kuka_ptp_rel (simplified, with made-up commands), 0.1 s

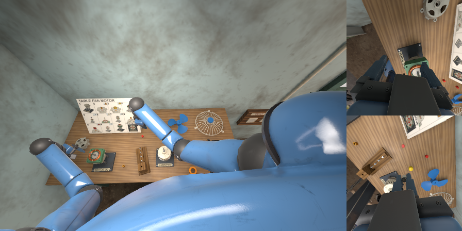R joints -28 24 85 0 -109 -30, 517 13 1034, 0 0 -100, 85 -53 0, 14. L joints 31 16 88 0 -104 13, 469 455 992, 0 0 -100, 70 -71 0, 94. Torso joints 845. Base. Camera 96 -23 1757, 50 -19 -84, -35 -94 0

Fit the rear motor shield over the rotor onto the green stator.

R: PTP_REL {A1 -0.22, A2 0.23, A3 -0.37, A4 -0.01, A5 0.13, A6 0.22}
R: GRIP(0.0)
